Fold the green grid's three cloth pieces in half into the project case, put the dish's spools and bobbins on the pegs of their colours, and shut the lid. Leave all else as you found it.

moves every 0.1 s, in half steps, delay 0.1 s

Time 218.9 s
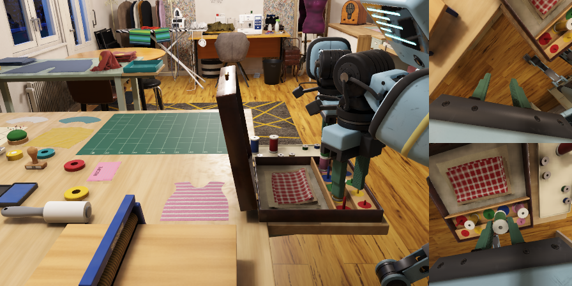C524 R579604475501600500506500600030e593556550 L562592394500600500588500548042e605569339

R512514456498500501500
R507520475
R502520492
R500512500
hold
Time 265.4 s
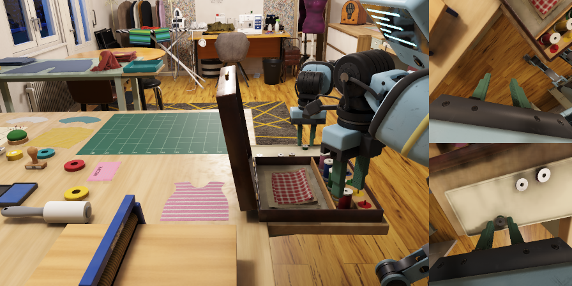C524 R578629532500600500400500506029e620584596 L562592394500600500588500548042e605569339

R500508500499500498500
R500508500
R500506500
R500504500
R500504500
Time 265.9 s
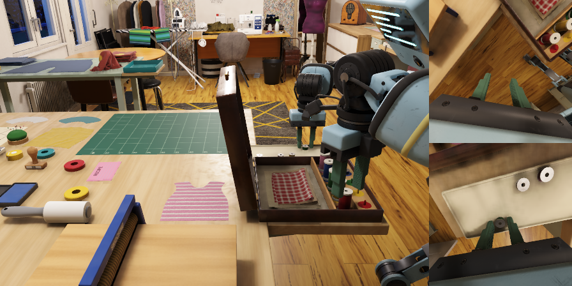C524 R578631533500600500400500506029e620585596 L562592394500600500588500548042e605569339

R500502500
hold
hold
R500500500500500500497
hold
R500500500500500500497
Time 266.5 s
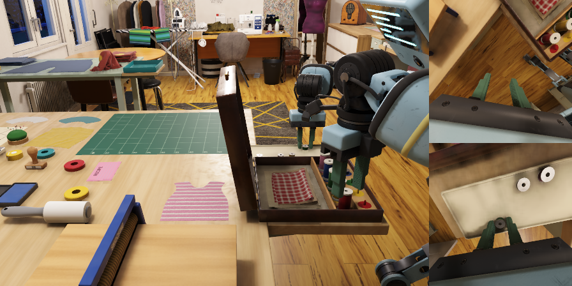C524 R578632533500600500400500506026e620585596 L562592394500600500588500548042e605569339

hold
R500500500500500500497
hold
R500500500500500500497
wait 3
R500490500500502500500
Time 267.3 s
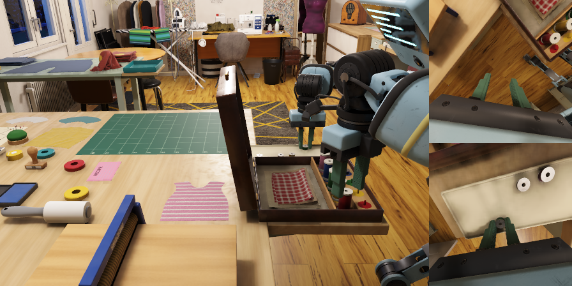C524 R578632533500600500400500506020e620585596 L562592394500600500588500548042e605569339

R500478500501504502500
R500462500501506502500
R499450498500508500500
R501440493500512500500e496468493
R502436487500518500500
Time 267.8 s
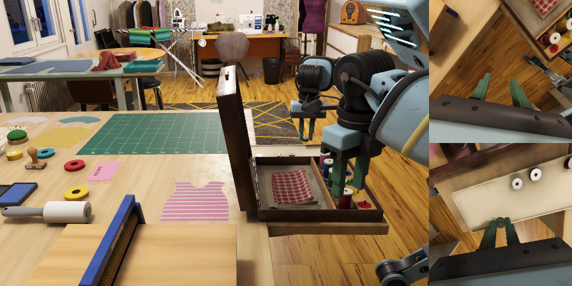C524 R578620532500600500401500513020e619580595 L562592394500600500588500548042e605569339

R506456471500526500500
R509480456500532500500
R511494447501534502500
R513500442498536501500
R514500439498536501500e470476467
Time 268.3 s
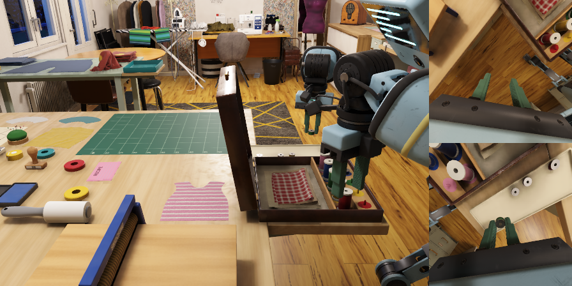C524 R581614520499600500409500542020e612575589 L562592394500600500588500548042e605569339

R514500439500534500500
R514500439500534500500
R515502441498536501500
R513500442498536501500
R513500442498536501500
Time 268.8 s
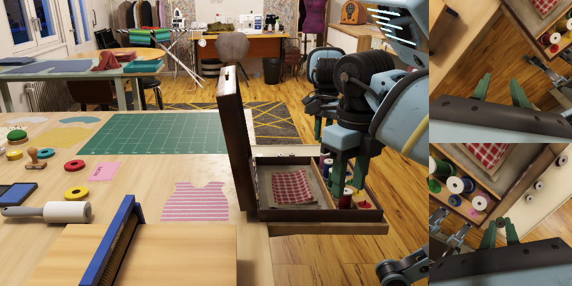C524 R584614505499600500426499567020e605570580 L562592394500600500588500548042e605569339

R512500440500536500500
R514500439500536500500e475472448
R514500439498534501500e478474450
R513500442498534501500e481476451
R513500442498536501500
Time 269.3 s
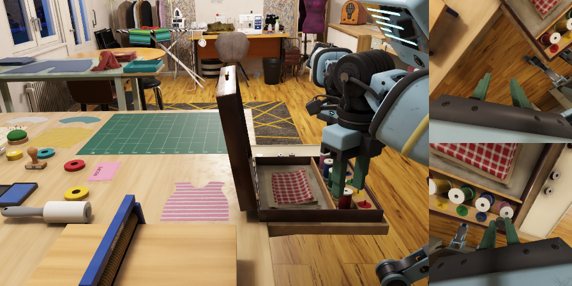C524 R588614487500600500456499590020e596562563 L562592394500600500588500548042e605569339

R515500441498536501500
R515500441500536500500
R512500440500536500500
R513502442498534501500
R513504446498534501500e495480447
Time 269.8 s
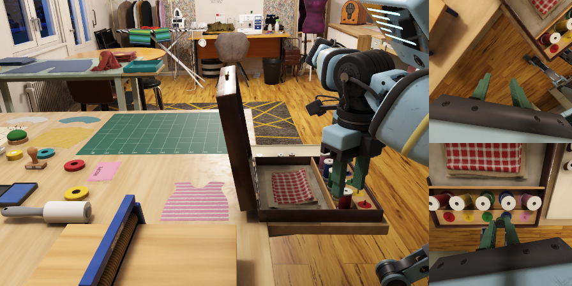C524 R592614470500600500489500599020e592557547 L562592394500600500588500548042e605569339

R509514460498528501500e496488461
R506526474498520501500e494500473
R503530489500512500500e494506485
R501524497
R500512500500502500500
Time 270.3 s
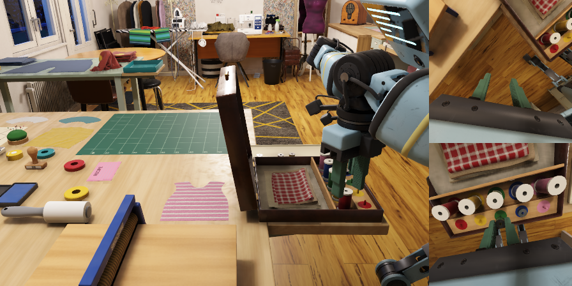C524 R594620464499600501506499600020e591556540 L562592394500600500588500548042e605569339

hold
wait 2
R500502500
hold
R501504502
R501506502
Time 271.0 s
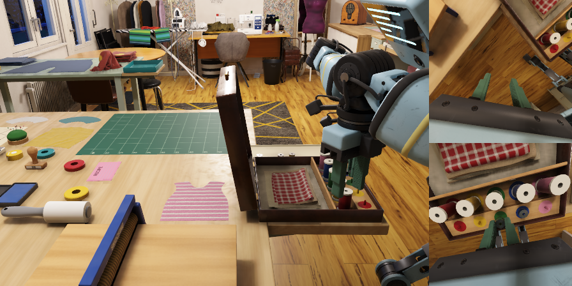C524 R594621464500600501506499600020e591556540 L562592394500600500588500548042e606569339

R501506502
R500506500
R500508500
R500508500
R500506500
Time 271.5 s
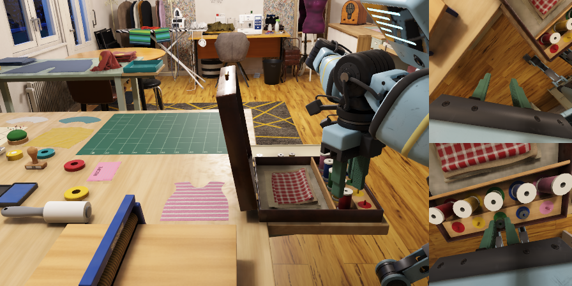C524 R594623464500600501506499600020e590557540 L562592394500600500588500548042e606569339

R500508500
R500508500
R500508500
R500506500
R500506500
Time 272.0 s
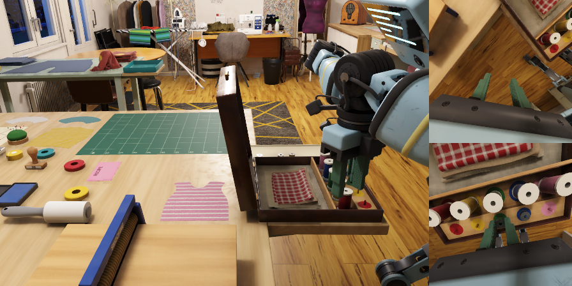C524 R594625464500600501506499600020e590558540 L562592394500600500588500548042e606569339

R500508500
R500508500
R502506499
R502506499
R500500500
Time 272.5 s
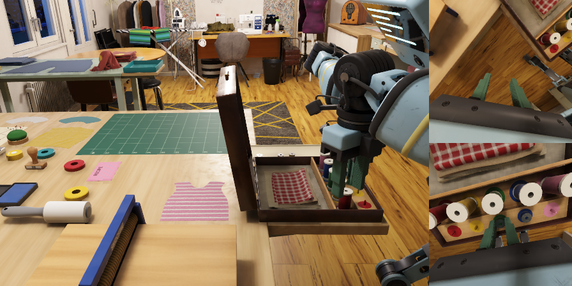C524 R594627464499600501507499600020e589559540 L562592394500600500588500548042e605569339

hold
hold
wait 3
R500500500500500500511
hold
hold
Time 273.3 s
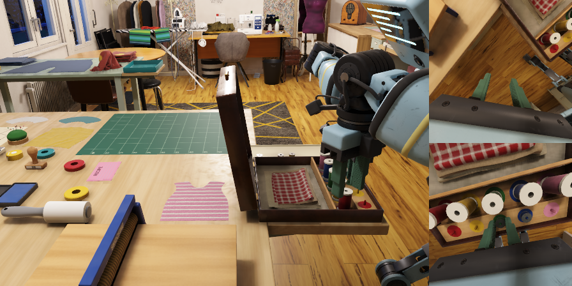C524 R594627464500600501506499600029e589559540 L562592394500600500588500548042e606569339

hold
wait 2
R500490500
R500478500497498499500
R500464500497496499500
R499456503500494500497
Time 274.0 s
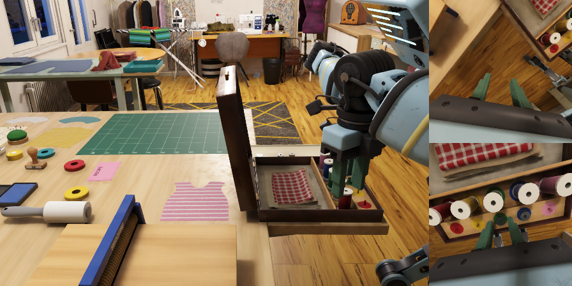C524 R594622464500600499505501600031e590558541 L562592394500600500588500548042e606569339

R492454514500488500500
R485464527500480500500
R478480538502472499500
R475496544502468499500
R472504548500466500500
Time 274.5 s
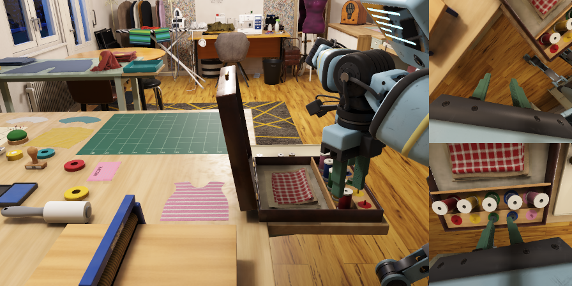C524 R590614471500600500487500599028e592557547 L562592394500600500588500548042e606569339

R473504550500466500500
R473502550502466499500
R472502548502466499500e510518542
R470502549500466500500e515514542
R473502550500466500500
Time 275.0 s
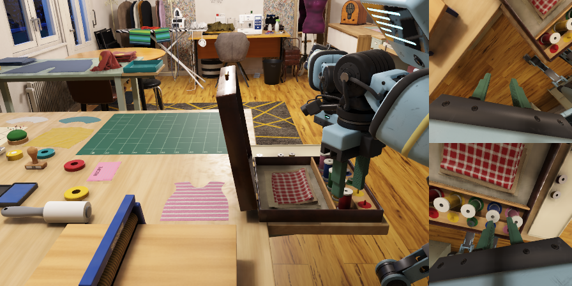C524 R583615485500600499455501590028e594563559 L562592394500600500588500548042e606569339

R473502550502466499500
R472502548502464499500
R472504548500466500500
R472504548500466500500
R473502550500466500500
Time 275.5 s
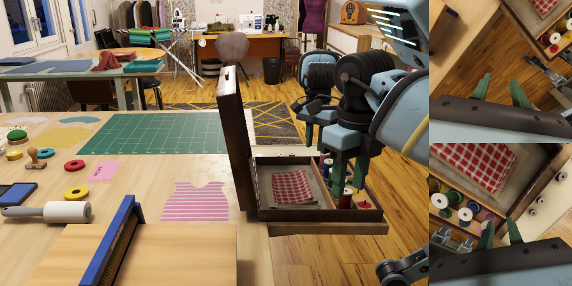C524 R575616498500600499429501570028e598569570 L562592394500600500588500548042e605569339

R473502550502466499500
R472502548500466500500
R472504548500466500500e518512527
R474506547500466500500e518506524
R475508542501466502500e514512520
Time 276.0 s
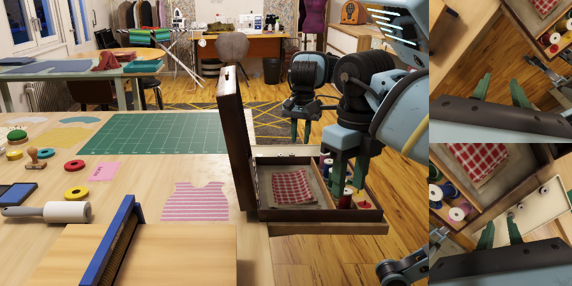C524 R567617512500600499410501543028e602574579 L562592394500600500588500548042e605569339

R483518530501466502500e507516512
R490528519502466499500
R494532510500470500500
R498532501500474500500
R500524500500482500500
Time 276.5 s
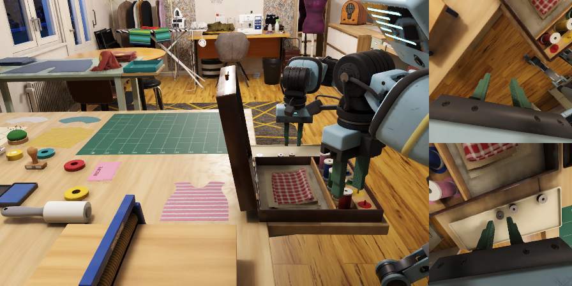C524 R564624518500600499401500511028e604579582 L562592394500600500588500548042e605569339

R500516500500488500500
R500508500
hold
R500500500
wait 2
R500502500
R500504500
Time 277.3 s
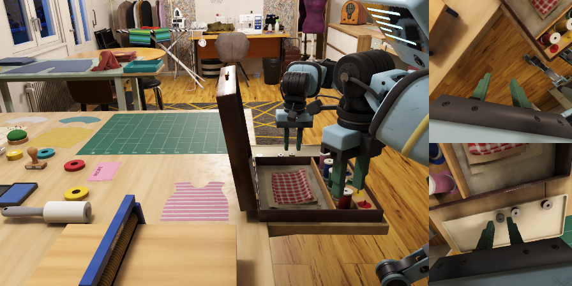C524 R564626518500600499400500506028e604580583 L562592394500600500588500548042e606569339

R500508500
R501510497502500499500
R501510497
R500510500
R500510500
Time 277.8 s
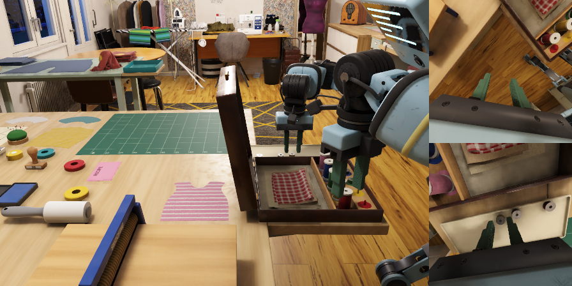C524 R564628518500600500400500506028e604582582 L562592394500600500588500548042e606569339

R500510500
R500510500
R500510500
R500508500
R500506500
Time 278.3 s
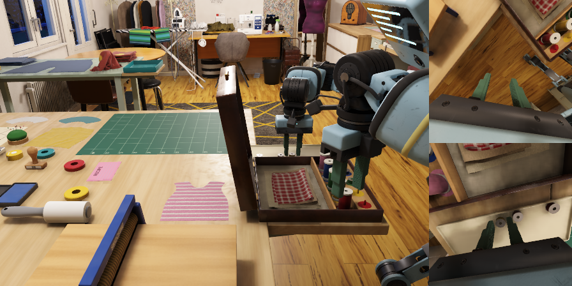C524 R564631518500600500400500506028e604583583 L562592394500600500588500548042e606569339

hold
hold
hold
R500500500500500500497
hold
hold
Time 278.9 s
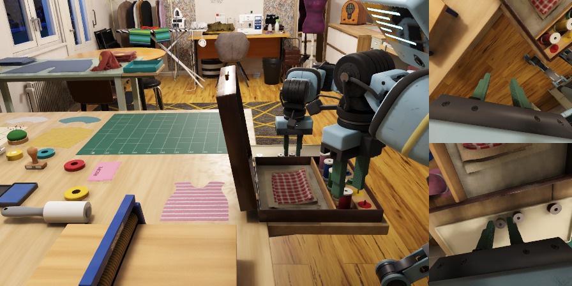C524 R564632518500600500400500506025e604583583 L562592394500600500588500548042e606569339

R500500500500500500497
hold
R500500500500500500497
hold
R500500500500500500497
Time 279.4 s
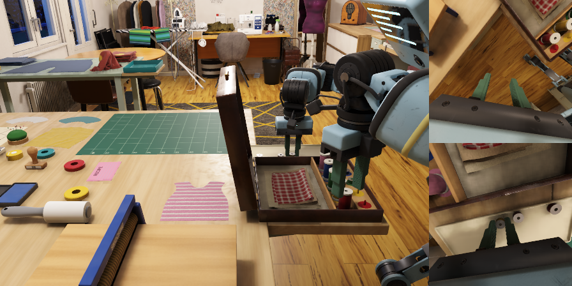C524 R564632518500600500400500506020e604583583 L562592394500600500588500548042e606569339

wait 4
R500490500500502500500
R500478500500504500500
R500462500501506502500
R500450500501508502500e501470495
R501438495500512500500e500466491
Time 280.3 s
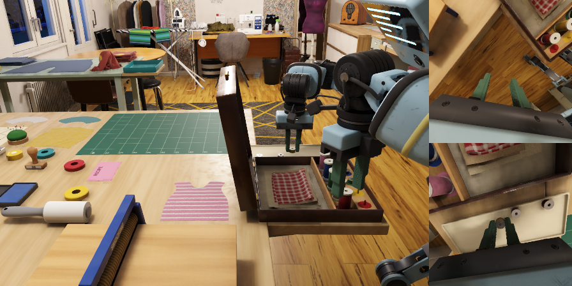C524 R564626518500600500400500510020e604581582 L562592394500600500588500548042e606569339

R505434488500516500500e499466489
R512454472500524500500e491470480
R517480458500532500500
R522496446498536501500
R525498442498536501500
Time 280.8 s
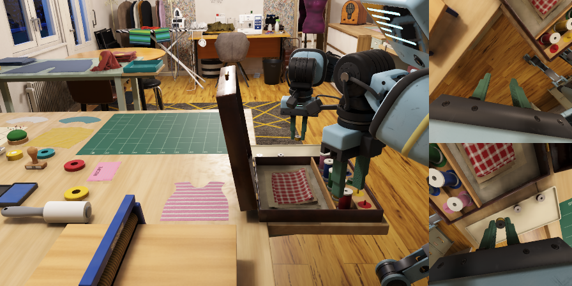C524 R567614510500600500405500532020e602573578 L562592394500600500588500548042e606569339

R526500441500536500500
R526500441500536500500
R525500442500536500500e483476462
R525500442498536501500
R525500440498536501500
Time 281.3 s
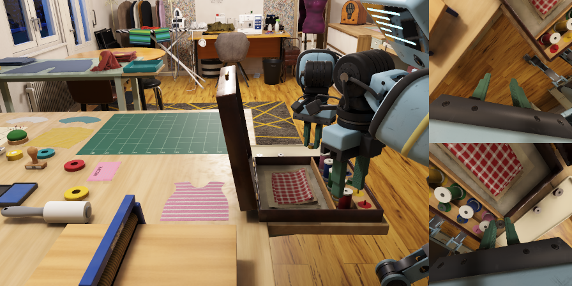C524 R574614494500600500422500562020e597569568 L562592394500600500588500548042e605569339

R525502442500534500500
R525500442500534500500
R525500442498536501500
R526500441498536501500e490476450
R526500441498536501500
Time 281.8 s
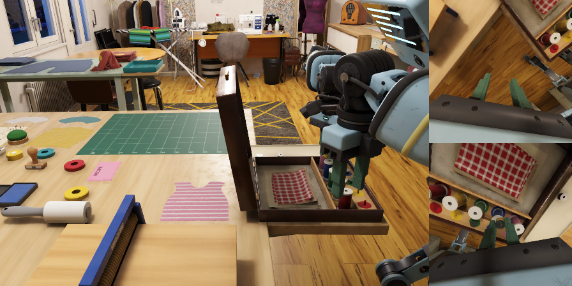C524 R582614476500600500450500587020e591562552 L562592394500600500588500548042e605569339

R526500441498536501500
R525500442500534500500
R525500442500534500500
R525500442498536501500
R523502443498536501500e503478445
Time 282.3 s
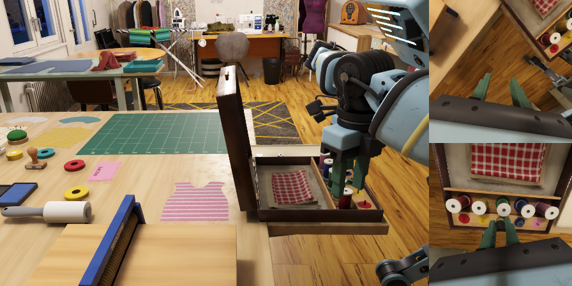C524 R589614460500600500482500598020e590557537 L562592394500600500588500548042e605569339

R523504448498534501500
R518516460500528500500
R511528475500520500500
R504530491498512501500
R502524499
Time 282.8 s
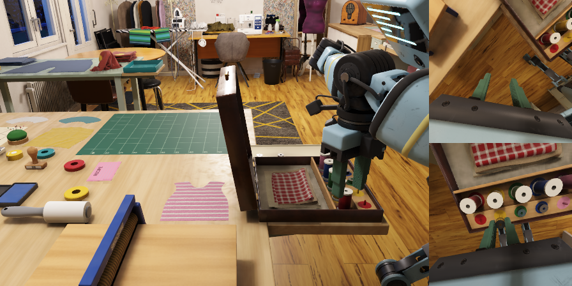C524 R593619451499600500505500600020e590556527 L562592394500600500588500548042e605569339

R500512500500502500500
hold
R500500500
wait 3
R500502500
R500504500
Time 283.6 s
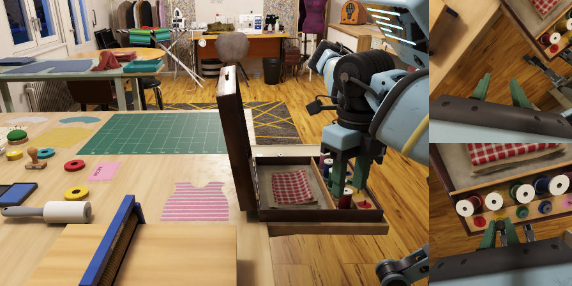C524 R593621451499600500506500600020e589557527 L562592394500600500588500548042e605569339

R500506500
R500506500
R500506500
R500508500
R500508500
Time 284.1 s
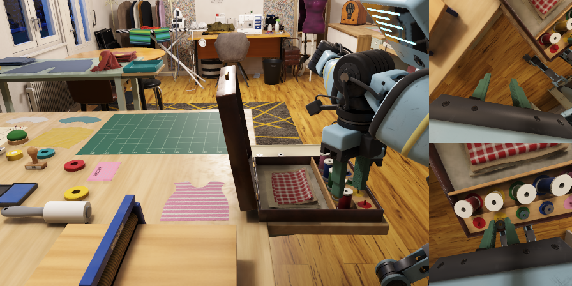C524 R593622451499600500506500600020e589557527 L562592394500600500588500548042e606569339

R500508500
R500506500
R500506500
R502508499
R502508499
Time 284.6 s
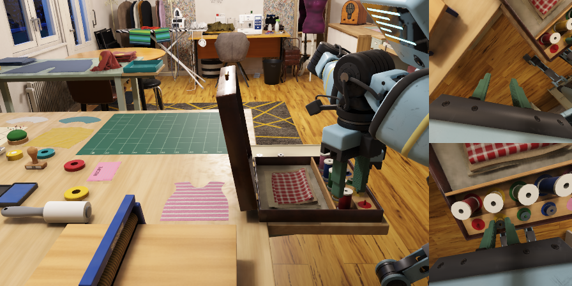C524 R593624451499600500506500600020e589558526 L562592394500600500588500548042e605569339

R500508500
R500508500
R500508500
R500506500
R500506500
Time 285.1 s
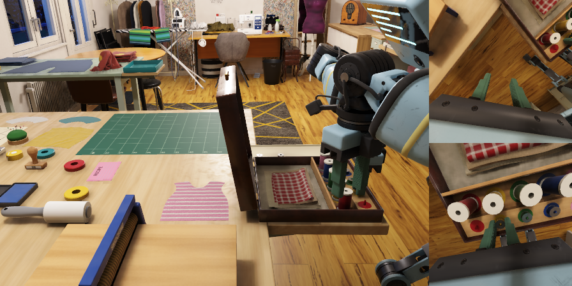C524 R593627451499600500506500600020e588559526 L562592394500600500588500548042e605569339

R500500500
hold
hold
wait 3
R500500500500500500510
hold
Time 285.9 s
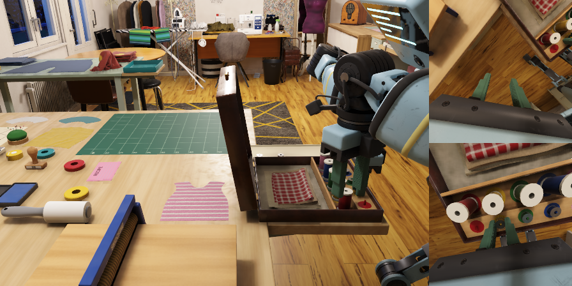C524 R593627451499600500506500600020e588559526 L562592394500600500588500548042e605569339

hold
hold
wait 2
R500490500
R500478500499498498500
R500464500499496498500
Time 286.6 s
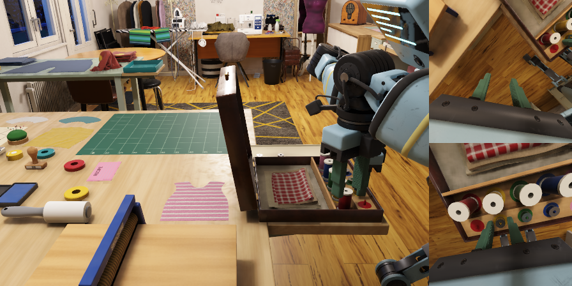C524 R593625451500600500506500600030e588559526 L562592394500600500588500548042e605569339

R499454503500496500500
R490454515500488500500
R481462531500480500500
R471482546500474500500
R467496556500468500500
